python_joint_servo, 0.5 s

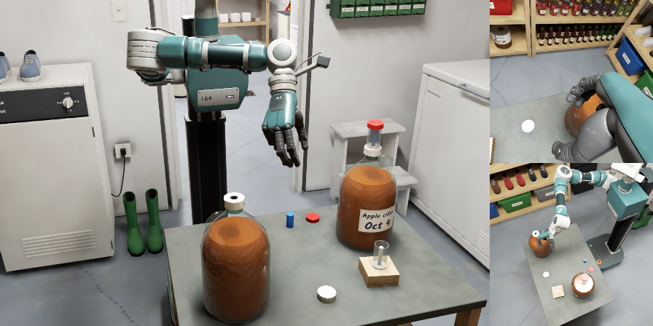R joints 110 8 -99 81 -104 84 -60, 617 112 363, 12 32 -94, 78 -62 -12, 60, tips 15 9 124, 23 84 126, 6 84 125, -10 40 66, -21 39 59. Torso joints 646. Base. Camera 1525 -220 792, -88 20 -43, 23 97 -1
arm.servo_j([1.928, 0.141, -1.728, 1.419, -1.816, 1.462, -1.048])
arm.gripper.move(0.060)
arm.move_thumb(0.015, 0.009, 0.124)
arm.move_index(0.023, 0.084, 0.126)
arm.move_middle(0.006, 0.084, 0.125)
arm.move_ring(-0.010, 0.040, 0.066)
arm.move_little(-0.021, 0.039, 0.059)
torso.move(0.646)
base.move(0.000, 0.000, 0.000)

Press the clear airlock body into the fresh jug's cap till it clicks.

arm.servo_j([1.925, 0.127, -1.717, 1.423, -1.827, 1.434, -1.059])
arm.gripper.move(0.061)
arm.move_thumb(0.014, 0.009, 0.124)
arm.move_little(-0.022, 0.039, 0.060)
